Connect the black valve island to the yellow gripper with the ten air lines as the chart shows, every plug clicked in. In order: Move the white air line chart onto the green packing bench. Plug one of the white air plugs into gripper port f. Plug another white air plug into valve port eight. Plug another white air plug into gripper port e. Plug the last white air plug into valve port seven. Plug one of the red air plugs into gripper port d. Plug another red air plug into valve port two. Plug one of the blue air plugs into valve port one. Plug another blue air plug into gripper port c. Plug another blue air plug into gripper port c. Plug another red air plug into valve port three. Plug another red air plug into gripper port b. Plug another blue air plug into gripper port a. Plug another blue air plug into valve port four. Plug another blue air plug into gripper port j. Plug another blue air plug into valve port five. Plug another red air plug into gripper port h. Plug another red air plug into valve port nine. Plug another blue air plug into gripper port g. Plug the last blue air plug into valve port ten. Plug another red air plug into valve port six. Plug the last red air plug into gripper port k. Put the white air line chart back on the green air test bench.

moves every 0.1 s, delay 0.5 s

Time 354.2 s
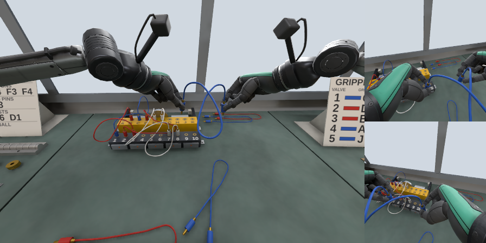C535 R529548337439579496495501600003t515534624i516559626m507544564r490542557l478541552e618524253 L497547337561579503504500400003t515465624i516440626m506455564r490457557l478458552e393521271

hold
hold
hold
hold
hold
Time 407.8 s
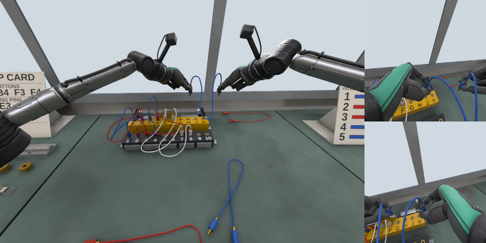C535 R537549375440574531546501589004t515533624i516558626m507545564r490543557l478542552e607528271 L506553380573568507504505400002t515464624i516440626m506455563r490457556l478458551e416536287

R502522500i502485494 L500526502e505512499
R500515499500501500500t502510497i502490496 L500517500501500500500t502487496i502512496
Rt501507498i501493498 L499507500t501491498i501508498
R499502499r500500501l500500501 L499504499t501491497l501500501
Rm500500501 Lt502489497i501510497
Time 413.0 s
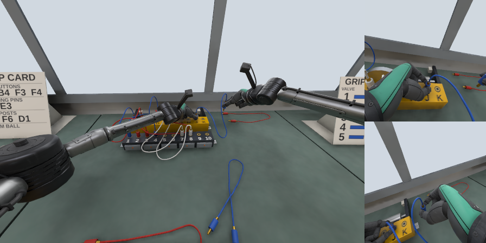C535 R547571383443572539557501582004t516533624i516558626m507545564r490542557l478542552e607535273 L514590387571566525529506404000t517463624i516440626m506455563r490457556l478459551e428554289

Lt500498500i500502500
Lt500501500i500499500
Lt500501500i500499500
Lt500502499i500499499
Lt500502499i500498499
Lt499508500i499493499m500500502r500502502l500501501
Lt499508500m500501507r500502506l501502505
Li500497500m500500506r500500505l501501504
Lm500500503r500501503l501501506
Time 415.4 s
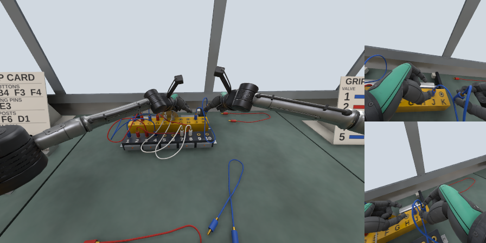C535 R519572373444572541557498582004t515532625i516558626m507545564r490542557l478542552e598535281 L500576383571567523526505404014t515474625i515432626m507457574r490460566l479461559e412546285

R457515484e467507514 L440501489498506502500
R468520488501500500500e473510510 L442500490498506502500
R480523493e482511506 L445500491498506501500
R491522496 L454500492499505501500
R497518498 L467500494499504501500
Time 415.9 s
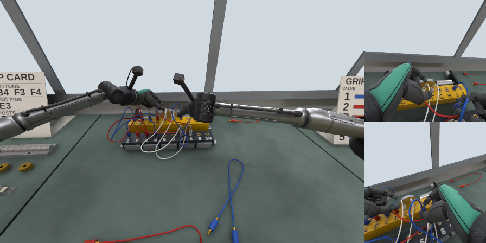C535 R491574363445572542556495582004t515532625i516558626m507545564r490542557l478542552e581537291 L469572377571569513516502401014t515474625i515432625m507457574r490460566l479461559e393543273

R500510499t501509497i502491497 L481499497
L493500499
hold
R500500500 L500500500
hold
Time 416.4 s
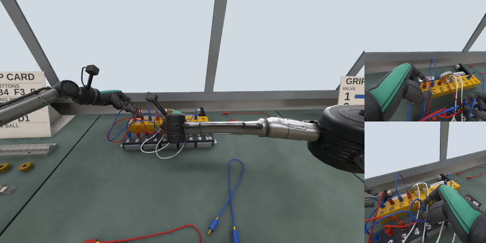C535 R479585358446572543557493582004t515532625i516558626m507545564r490542557l478542552e572541294 L441572372570571505507500400014t515474625i515432625m507457574r490460566l479461559e385545264

hold
hold
hold
hold
L500495492t500496499i500503499
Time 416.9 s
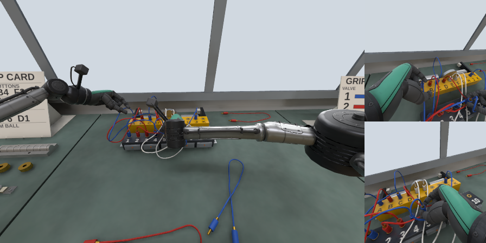C535 R479587358445572543556493582004t515532624i517557626m507545564r490542557l478542552e572542294 L438572372570571503506499400014t515474625i515432625m507457574r490460566l479461559e385545264

L501490483t500492498i501507498m500500498r500500498l500500499
L506488471500501501500t500497499i500502499m499500500r499500500l501500500
L513490460500502501500t501495499i501505499m500500499r500500499l500500499
L522497452500503501500t501491498i501509498m500500497r500500497l500500497
L530506449500504502500t501487496i502513496l501500497
L535514452499505502500t499507502i499495502m500500502r500500502l500500502
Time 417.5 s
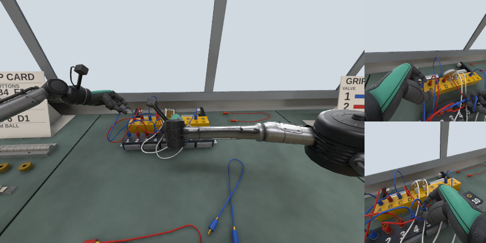C535 R479587358445572543556493582004t515532624i517557626m507545564r490542557l478542552e572542294 L437571369570571504506499400011t515472624i515434625m507457574r490460566l479461559e382545261

L537520458499504501500t499511503m500500502r500500502l500500502
L539530471m500500502r500500502e499502497
L540539482500502500500m500500501r500500501l500500501
L540544491
L537546495i500499500
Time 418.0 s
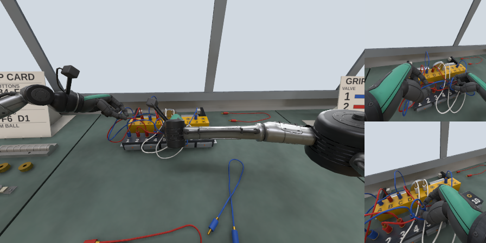C535 R479587358445572543556493582004t515532624i517557626m507545564r490542557l478542552e572542294 L448570347568573501502500400000t516459621i517446622m507457570r490460563l479461556e374543247

L531541498
L523535499
L516527499
L510521500
L505514500
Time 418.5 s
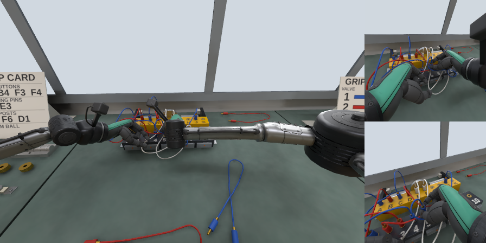C535 R479587358445572543556493582004t515532624i517557626m507545564r490542557l478542552e572542294 L469589335568574498498499400010t515471625i515435626m507457574r490460566l478461559e377549251

L502508500
L501504500
L500502500
Li499500500l501500500
hold
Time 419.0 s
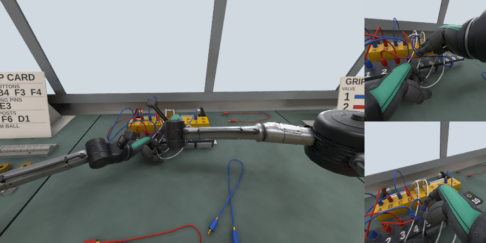C535 R479587358445572543556493582004t515532624i517557626m507545564r490542557l478542552e572542294 L479605334568574498497500400011t515472625i515435626m507457574r490460566l478461560e382556256

Lt499497500i500503500
Lt499495500i500505500
Lt499494500i501506500
Lt499494500i501506500
Lt499495500i501506500
Lt498494500i500506500
Lt498494500i500506500
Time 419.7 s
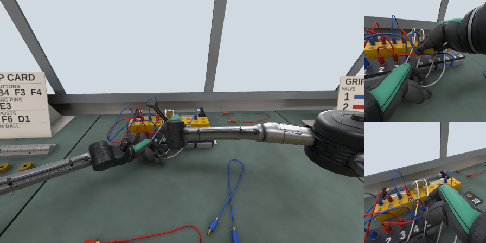C535 R479587358445572543556493582004t515532624i517557626m507545564r490542557l478542552e572542294 L479606335568573498498500400009t516471625i515436626m507457574r490460566l479461559e382557257

Lt498493499i501506499
Lt498492499i501507498
Lt498493499i501506498
hold
Lt498493499
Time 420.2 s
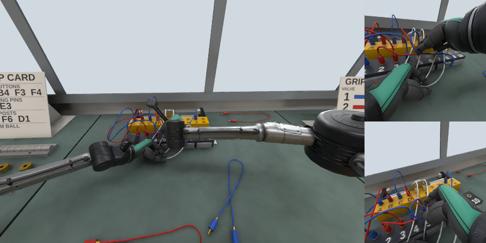C535 R479587358445572543556493582004t515532624i517557626m507545564r490542557l478542552e572542294 L479606334568573498498500400000t517463625i516444626m507457574r490460566l479461559e382557257

hold
hold
hold
Lt498491497i500503499
Lt499485495i502509497m500500498r500499498l500500498
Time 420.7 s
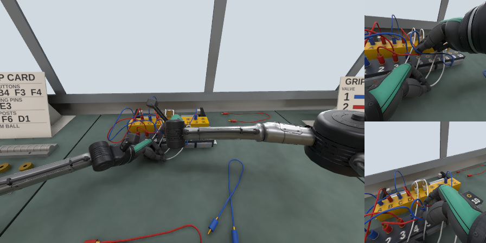C535 R479587358445572543556493582004t515532624i517557626m507545564r490542557l478542552e572542294 L479606334568573498498500400000t517459626i517448626m507457574r490460566l479461559e382557257

Lt500479493i503515494m500500497r500500497l500500497
Lm500500497r500500497
Lt499481493m500500497r500500497l501500497
Li501516493m500500497r500500497
Lm500500497r500500497l501499498
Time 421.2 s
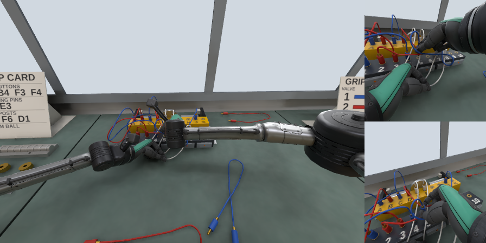C535 R479587358445572543556493582004t515532624i517557626m507545564r490542557l478542552e572542294 L479606334568573498498500400000t517457626i516447626m507457573r490460566l479461559e382557257

Lm500500497r500500497l500500498
Lm500500497l500500498
Lm500500497r500499497l500500498
Lm500500497l500499498
hold
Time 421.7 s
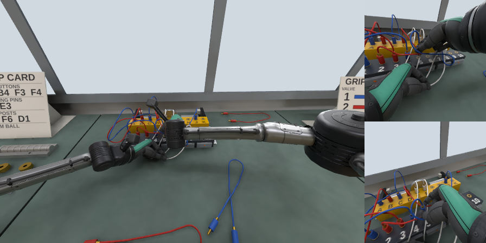C535 R479587358445572543556493582004t515532624i517557626m507545564r490542557l478542552e572542294 L479606334568573498498500400000t518456625i519447626m506456568r491460560l479460554e382557257

Lm500499498r499499499l500499499
L500501500l500499499
L503500498r499499499
L507498495r500498499
L510497493e502499503
L511496493t499484494i500515494
L511496493t500483494i501516494
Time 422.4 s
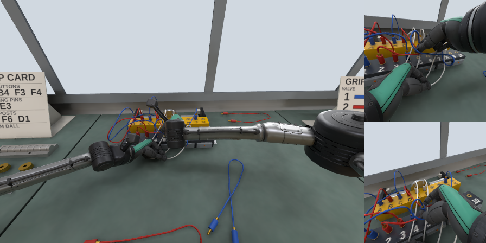C535 R479587358445572543556493582004t515532624i517557626m507545564r490542557l478542552e572542294 L479606334568573498498500400000t518456625i519446626m506456564r490459557l479459552e382557257

L509497493t501482493i502517493
Lt501482493
L501499499i500517493
hold
hold
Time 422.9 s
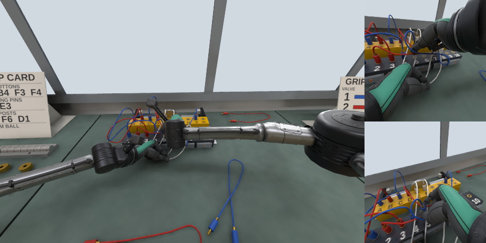C535 R479587358445572543556493582004t515532624i517557626m507545564r490542557l478542552e572542294 L483605332568574498498500400000t516456625i516446626m506455563r490457556l478459551e383557258

hold
hold
hold
hold
hold
